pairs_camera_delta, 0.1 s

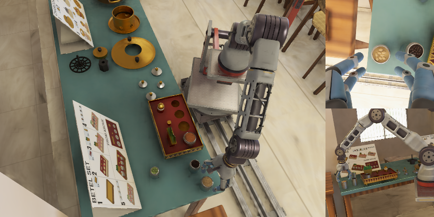R 202 281 1034, -26 62 74, -45 -76 47, 64, tips 18 -40 146, 18 40 146, -18 40 147, -18 -40 147. Base. Camera 1105, 3 -54 -84

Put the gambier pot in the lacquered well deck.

position x=-2 y=+1 z=+2 rotation rx=-0.2 ry=+0.0 rz=+0.0 grip=-1 thumb thumb_x=+0 thumb_y=+1 thumb_z=+0 index index_x=+0 index_y=-1 index_z=+0 middle middle_x=+0 middle_y=-1 middle_z=+0 ring ring_x=+0 ring_y=+1 ring_z=+0 | base forward=+0 left=+0 turn_left=+0.0
